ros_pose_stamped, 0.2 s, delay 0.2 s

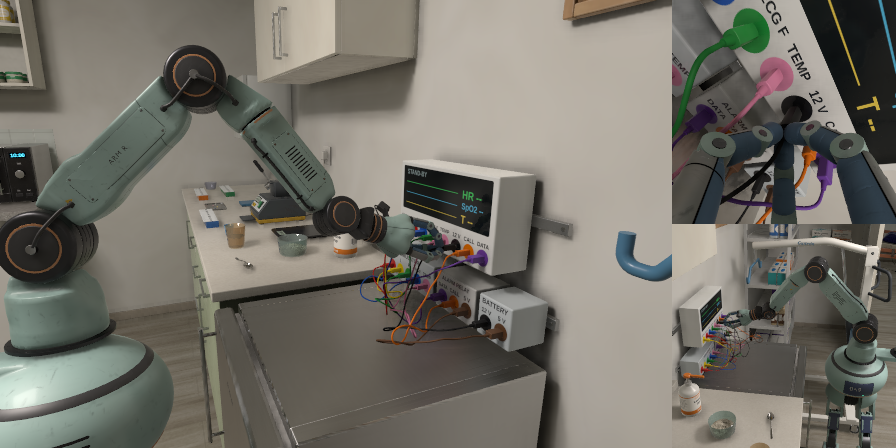R -115 -727 208, -1 -93 -36, -86 -17 48, 3, tips 0 -10 147, 8 5 146, -8 5 146. Base. Camera -850 -195 483, 90 -36 -24, -37 -93 0
pose: {position: {x: -0.1151, y: -0.7270, z: 0.2084}, orientation: {x: 0.713, y: -0.412, z: 0.277, w: 0.496}}
gripper: {position: 0.0031}
thumb: {thumb_x: 0.0000, thumb_y: -0.0099, thumb_z: 0.1467}
index: {index_x: 0.0079, index_y: 0.0046, index_z: 0.1461}
middle: {middle_x: -0.0083, middle_y: 0.0047, middle_z: 0.1460}
base: {forward: 0.0000, left: 0.0000, turn_left: 0.000}

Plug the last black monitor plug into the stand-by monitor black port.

pose: {position: {x: -0.1156, y: -0.7376, z: 0.2096}, orientation: {x: 0.713, y: -0.412, z: 0.277, w: 0.496}}
gripper: {position: 0.0000}
thumb: {thumb_x: 0.0000, thumb_y: -0.0030, thumb_z: 0.1438}
index: {index_x: 0.0001, index_y: 0.0007, index_z: 0.1423}
middle: {middle_x: 0.0006, middle_y: -0.0002, middle_z: 0.1421}
